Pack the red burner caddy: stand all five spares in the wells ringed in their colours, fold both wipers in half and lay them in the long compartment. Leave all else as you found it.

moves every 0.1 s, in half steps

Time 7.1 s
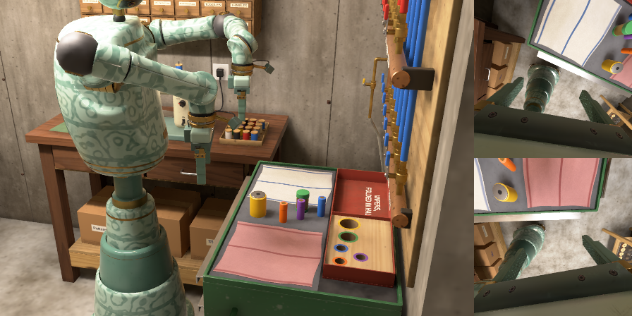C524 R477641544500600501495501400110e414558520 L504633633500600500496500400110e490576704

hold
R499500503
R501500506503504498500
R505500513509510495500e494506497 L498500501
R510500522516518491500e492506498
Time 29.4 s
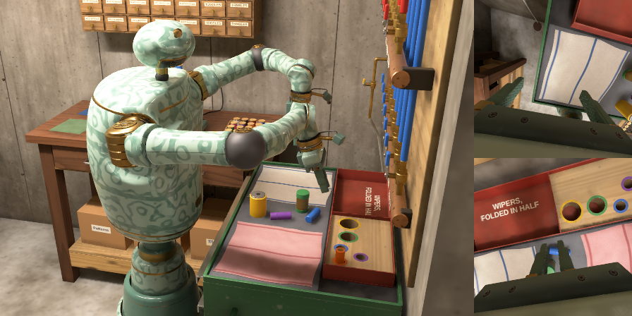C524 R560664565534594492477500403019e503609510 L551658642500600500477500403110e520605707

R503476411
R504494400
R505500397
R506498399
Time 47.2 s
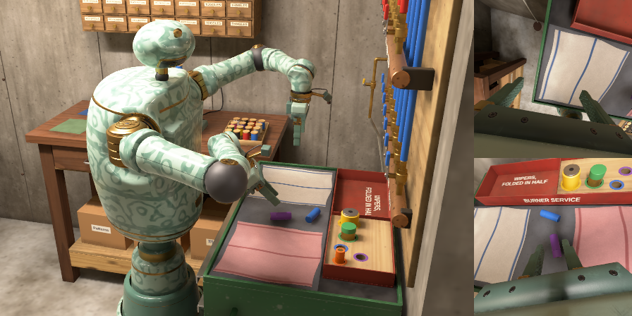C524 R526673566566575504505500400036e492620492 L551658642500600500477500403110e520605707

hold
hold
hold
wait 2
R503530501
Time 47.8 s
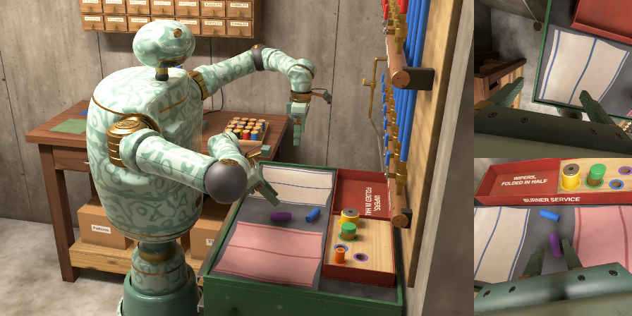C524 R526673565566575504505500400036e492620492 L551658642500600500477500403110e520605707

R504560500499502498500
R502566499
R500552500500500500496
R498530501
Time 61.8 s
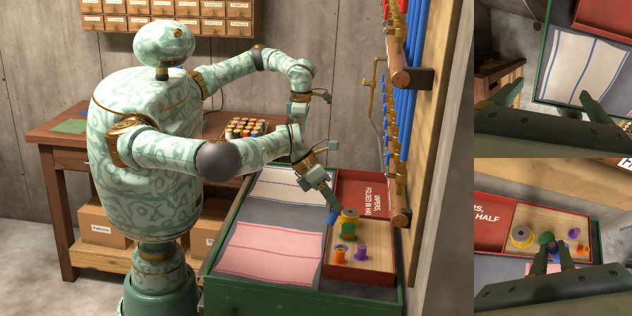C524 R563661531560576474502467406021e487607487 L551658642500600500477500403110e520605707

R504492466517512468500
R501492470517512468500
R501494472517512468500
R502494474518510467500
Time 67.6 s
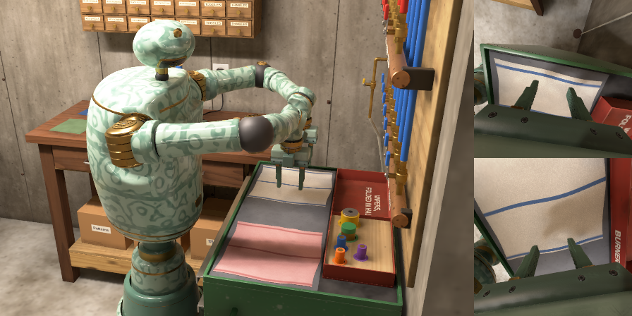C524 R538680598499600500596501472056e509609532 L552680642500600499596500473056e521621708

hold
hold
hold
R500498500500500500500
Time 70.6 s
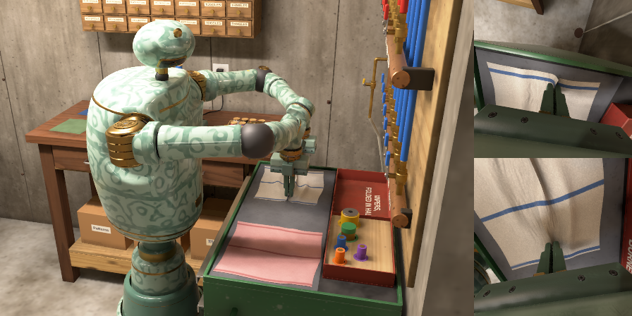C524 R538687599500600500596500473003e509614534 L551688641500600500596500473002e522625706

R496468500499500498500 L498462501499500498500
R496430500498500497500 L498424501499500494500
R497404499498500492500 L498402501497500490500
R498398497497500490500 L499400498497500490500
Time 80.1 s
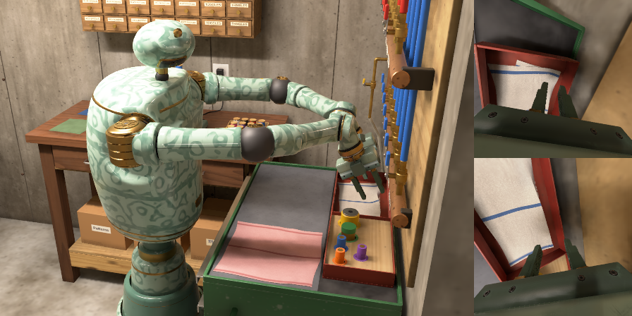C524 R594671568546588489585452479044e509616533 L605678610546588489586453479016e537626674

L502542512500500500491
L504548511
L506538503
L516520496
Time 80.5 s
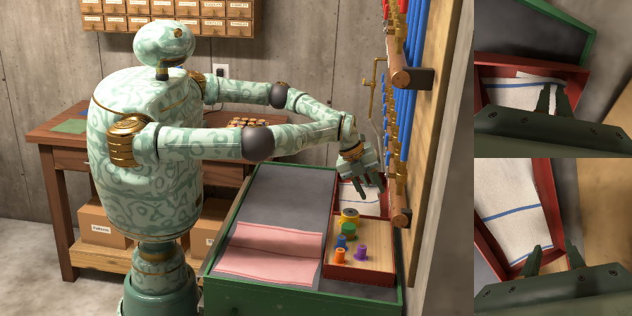C524 R594671568546588489585452479044e509616533 L606686612546588489586453479012e536630675

L527506492
L536504491
L536500491499500498504
L519482494
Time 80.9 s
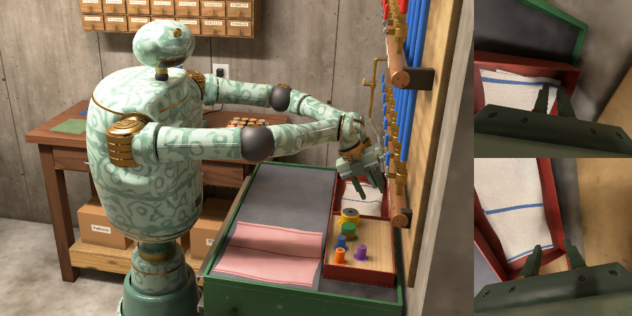C524 R594671568546588489585452479044e509616533 L613686610546588489585452479016e537631669

L499462498500500500518
L480442502
L468436504500500500510
L467448502
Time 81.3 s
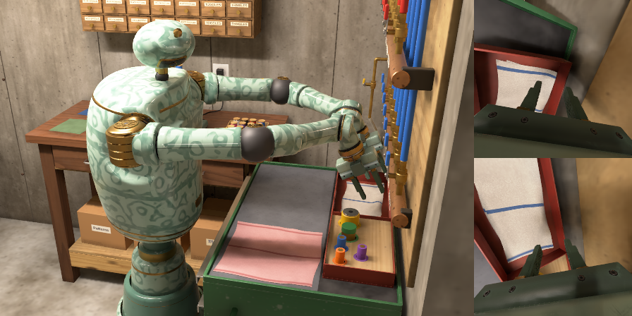C524 R594671568546588489585452479044e509616533 L609675610546588489585452479044e537625672

L476462502
L487478501500500500500
L494492501
hold
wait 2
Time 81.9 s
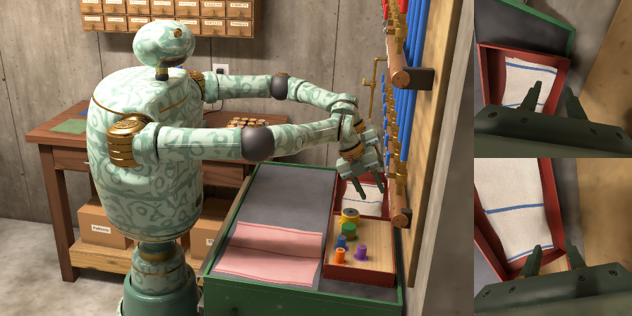C524 R594671568546588489585452479044e509616533 L606671611546588489586453479044e537622674

hold
hold
L497498499
L497496499
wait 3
R459498493502500508500 L460498495501500506500
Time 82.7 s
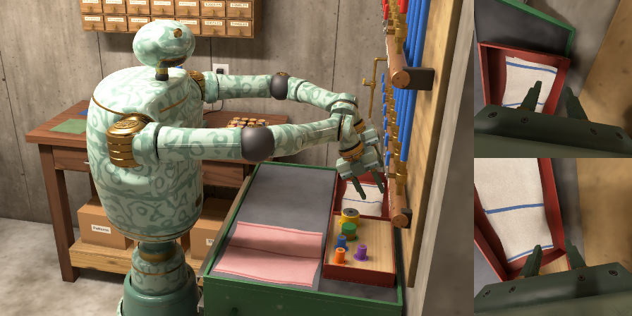C524 R594671568546588489585452479044e509616533 L606671610546588489586453479044e537622674

R421498485505500513500 L421498489504500511500
R393496477505500518500 L396496485504500516500
R386496476506500519500e473468419 L388496484506500519500
R384498477504500520500e467462424 L388496487507500521500
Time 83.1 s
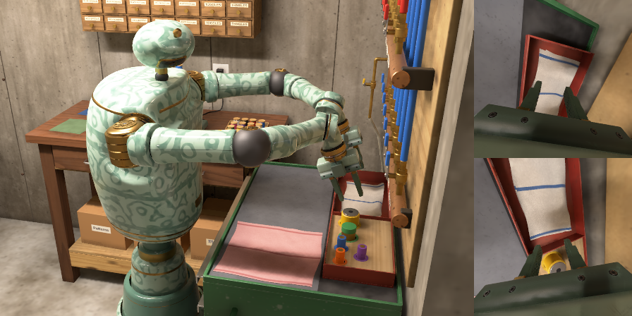C524 R575670564537593492590463478044e505611516 L587670607537593491590462478044e536619677

R383498475504500520500e467470432 L387498485507500521500
R383498471505500522500 L386498481504500520500
R387498464505500522503 L389500472504500520500
R397504450504502520500 L399506453506502519500e508506457
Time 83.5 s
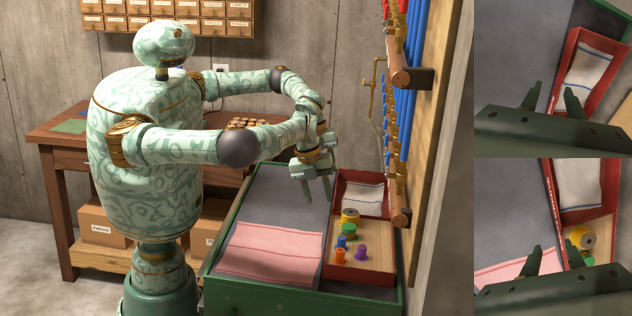C524 R552670557524597495594476477046e497605501 L564670602524597494594476477044e537617676

R409510431503502517503 L413510434505502518504
R423516415503502514500 L427514417503502514500
R434518406503502514500 L437516407504502511500
R438520404502502512500 L440518405504502511500
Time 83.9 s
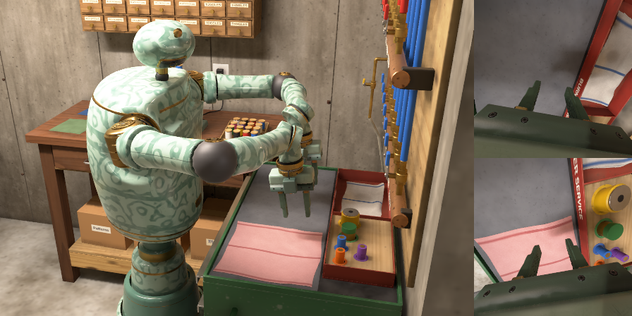C524 R536673540514599497596486476049e485606485 L549673586513599497596486475048e539619659

R438520404502502512504 L442518404501502511504
R438518404504502511500 L443518406501502511500
R440518405503502510500 L442516404501502511503e476520399
R441518407501502511500 L442516404502500508500e468522401
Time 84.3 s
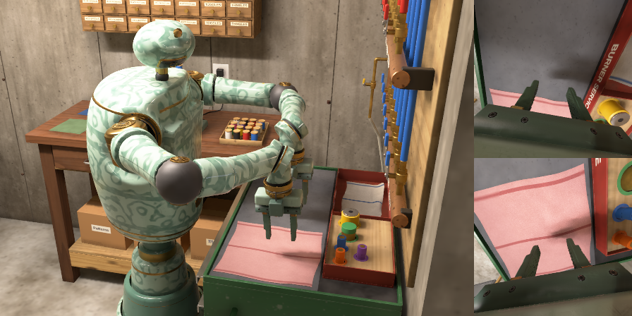C524 R524677520506600499596494474053e467611472 L537677565505600499596495474055e536622638

R443516410501502511504 L445516409502500508500
R452514426500500509500 L455514427499502507500
R464510447501500506500 L466510448498502505500
R481504474 L485504474
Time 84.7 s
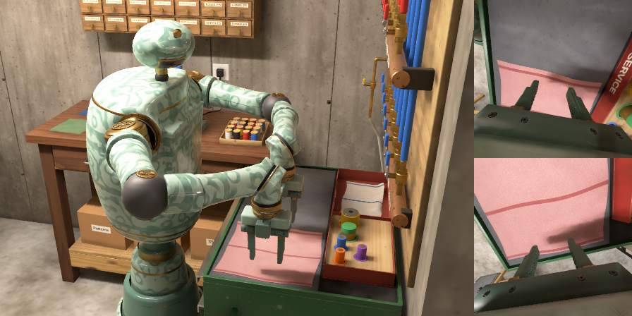C524 R514680504501600501597500474057e453614466 L528680549500600500596500473055e529624621

L496500493
L500500500500500500500
R501500502
hold
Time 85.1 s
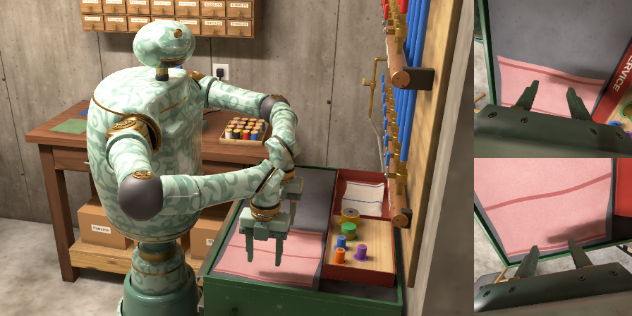C524 R514680503500600500596500474057e452614466 L528680548500600500596500473055e528625620

hold
hold
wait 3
L501500502
hold
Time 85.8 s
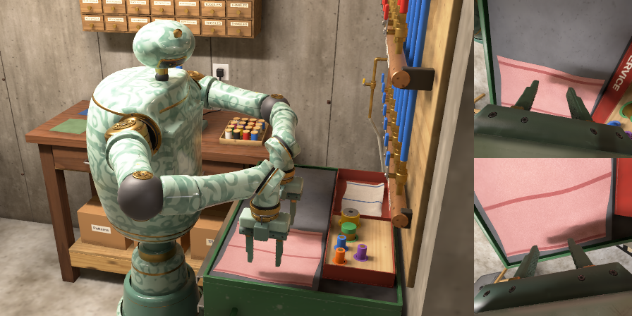C524 R514680503500600500596500474057e452614466 L528680548500600500596500473055e528625620

hold
hold
R500518500500498500500 L497518502500498500500
R501536502 L494536501
R501542502500498500500 L496542500500498500500
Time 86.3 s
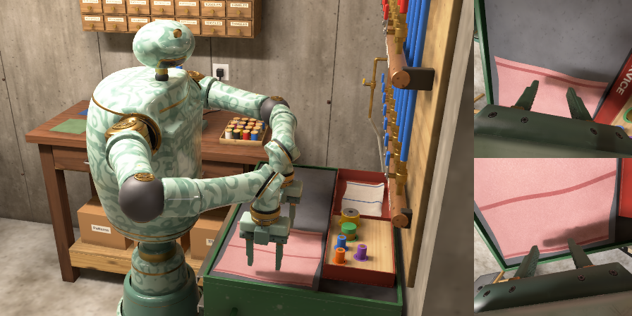C524 R514684503500600500597500475057e453616466 L527684548500600500597500474055e528627620

R500532500500498500500 L498534501
R498522501 L498522501500498500500
R498512501500498500488 L500512500500498500490
R498508501500500500500 L500506500500500500500
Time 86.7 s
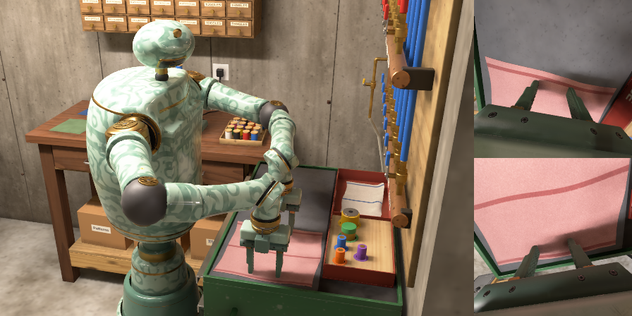C524 R514688503500600500597501476049e454618466 L527689548500600500597500476050e527630620

R500508500500502500490 L498506501500502500490
R502508499500500500490 L498506501501500502490
R502506499500498500490 L498504501501498502490
R500504500500500500490 L500502500501500502490
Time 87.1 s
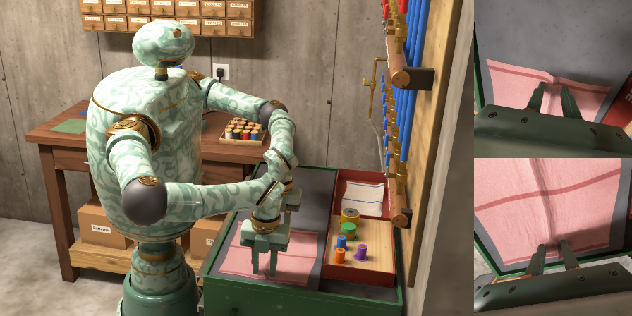C524 R514688503499600500597501476031e454618466 L527689548501600500597499475031e527630620

R500502500500502500490 L500500500501502502490
R500500500500500500490 L500498500499500503490
R500498500500498500490 L498496501498498501490
R500498500499500498492 L498496501500500500492
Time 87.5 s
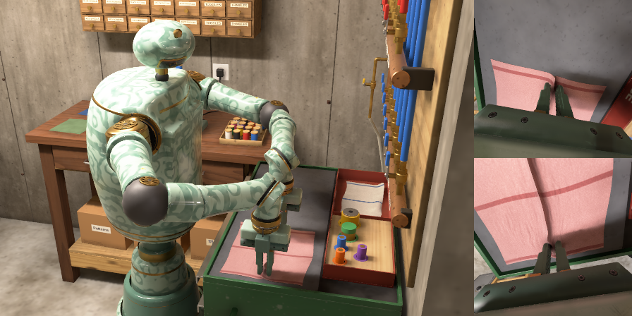C524 R514688503499600500597501476011e454618466 L527689548500600500597500475011e528630620

R498498501501502497495 L498496501500502500494
hold
R498498501500500500495
hold
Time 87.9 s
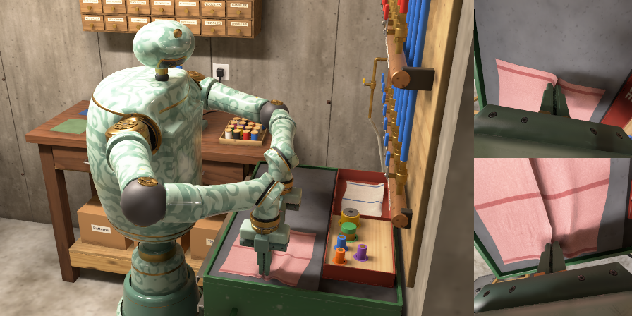C524 R514688503500600500597500475002e453618466 L527688548500600500597500475002e528629620

hold
hold
R499458498498500497500 L500458500500500496500
R500418500498500492500 L500418500498500492500
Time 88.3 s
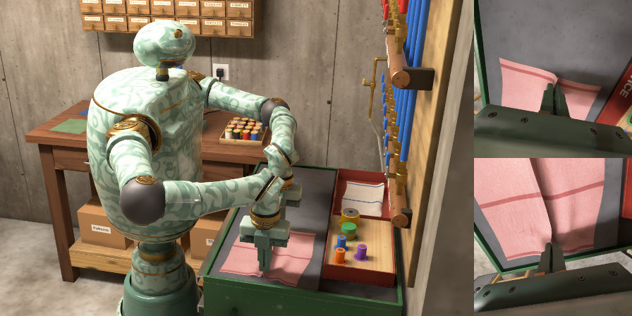C524 R514682503502600500597498475002e452617466 L528683548502600499597498475002e528627620

R498392501497500490500e478458498 L499392503497500490500e506436503
R499390507497500490500e485456502 L499390507497500490500e504468503
R511402528497500490500 L511402528499498489500e513440527
R525422553497500490500 L526424554499498489500e524430555
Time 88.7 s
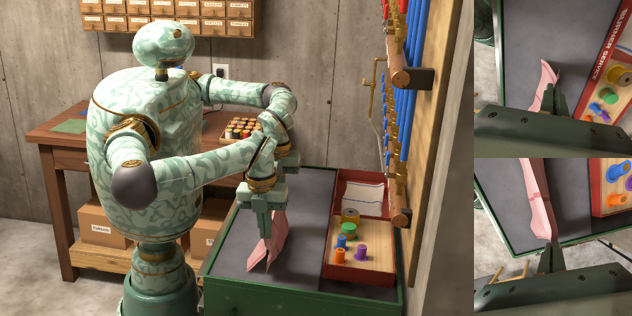C524 R515661506509600498596490475002e450608466 L529661551510600498596490475002e530616623

R538454582497498490500 L539456583497500490500
R546484600498498492500 L546484600498500492500
R550500607498500492500 L550502607498498492500
R552502606500500491500 L550502607500498491500
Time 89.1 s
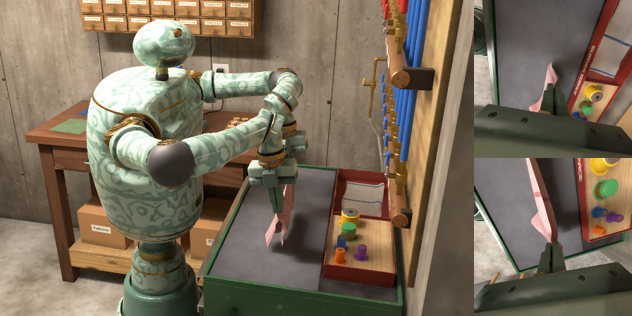C524 R525658527515599495596484476002e466601473 L538658572516599495596483476002e536610643

R549502605500500491500 L547502606500500491500
R547502606500500491500 L546502607501500493500e507504608
R547502606499498489500 L547502606499500494500e499510610
R549500605497498490500 L547502606498498492500e490506611
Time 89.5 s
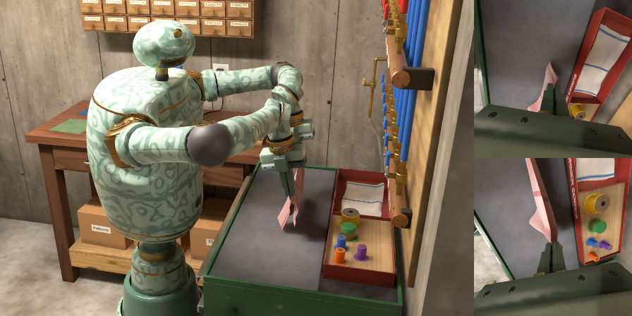C524 R534658549521598494595478477002e484597488 L547658594521598494595478476002e538611667

R549500605498500492500 L547500606500498491500e482504608
R551502604500500491500 L548502604500500491500
R560504595499500487500 L559504593499500489500
R573510578497500483500 L570510578498498488500
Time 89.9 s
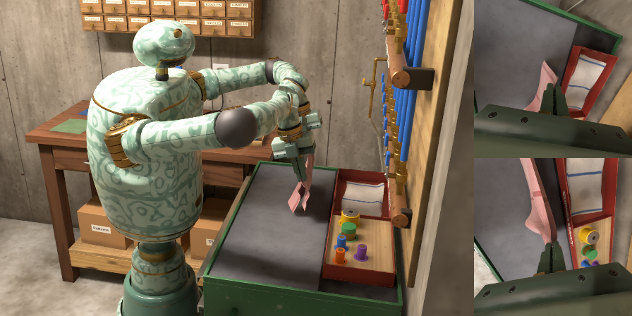C524 R545659570527596493593472477002e498595507 L558659615528596492593471477002e532612688

R589516545496500480500 L586516544497498481500
R601522508494498476500 L596522508495500478500
R602528482495498475500 L599526484495500478500
R596534472496500480500 L595532473497500481500
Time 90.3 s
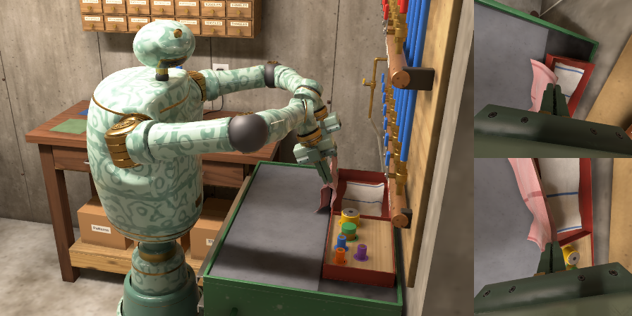C524 R566664572541591490588458479002e504602517 L578664618542590490588457478002e531617692

R588538474497500486500 L587536472497500486500
R580540476498500492500 L580540476
R572544478499500494500 L571544479
R565548478 L562546479
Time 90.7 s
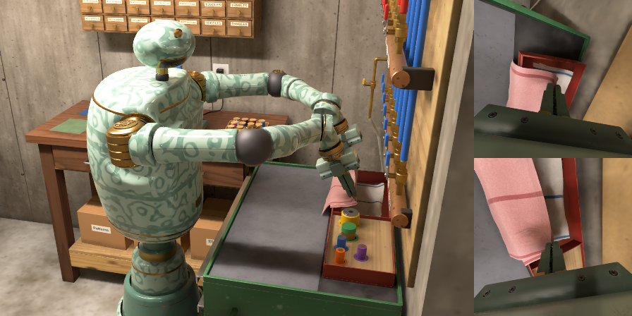C524 R582673569545588489586453479002e507613522 L595673614545589489586454479002e534622684

R555550479 L549546482
R546548484 L541546484
R538546486 L536544487
R532542487 L532538487
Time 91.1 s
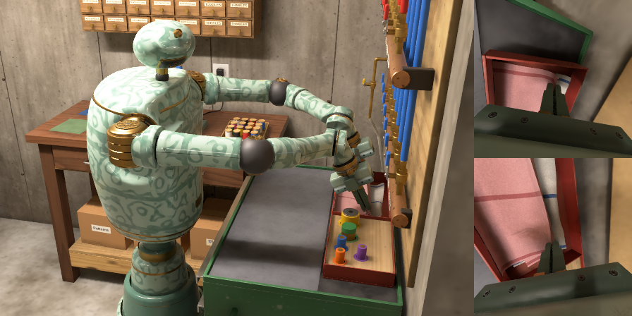C524 R591683566546588489586453479002e509621528 L604683612545588489586453479002e536628677

R519526489 L517524490499500498500
hold
R500500496
hold
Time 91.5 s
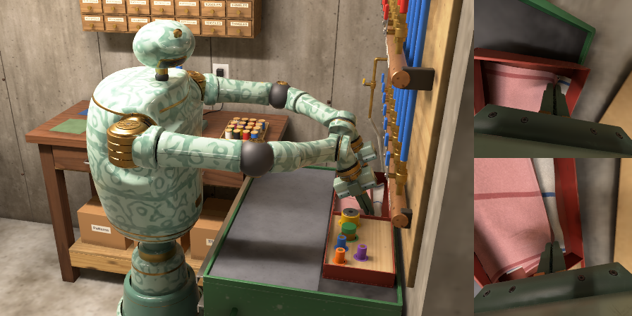C524 R593685566546588489586453479002e509624531 L606685611546588489585453479002e536630674

L499500498
hold
L499500498
R500500500 L498500497
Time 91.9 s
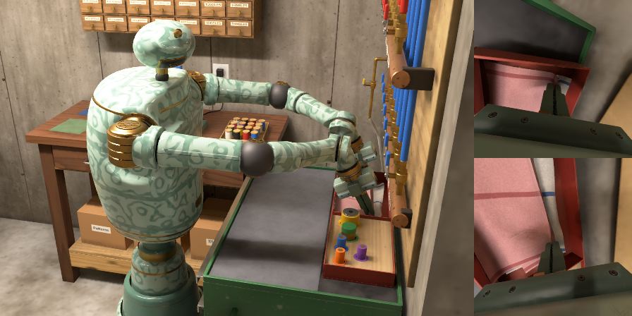C524 R593685565546588489586453479002e509624531 L606685611546588489585453479002e536630674

hold
hold
R500498500 L500498500
hold
R500498500500500500513 L500498500500500500512
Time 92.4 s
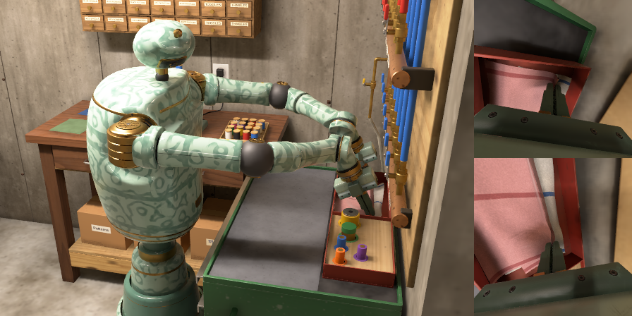C524 R594685565546588489586453479002e509624531 L606685611546588489585453479008e536630674

hold
hold
hold
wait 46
R503498498499500498507 L503500498498500497507
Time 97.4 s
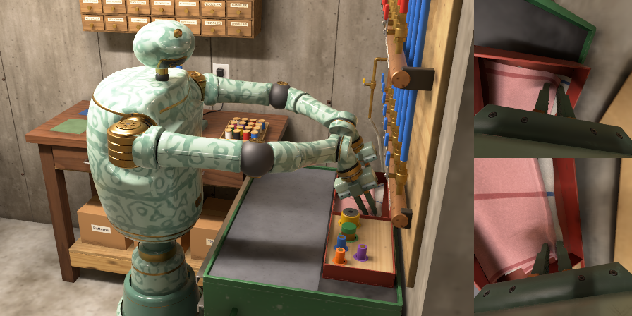C524 R594685565546588489585453479015e509624531 L606685611546588489585452479014e536630674

R515498494499500494500 L516500496499500494500
R524498494497500490507 L526498493498500492512
R532496491497500490500 L532496491497500490500
R520484496498500492503 L519480494498500492509
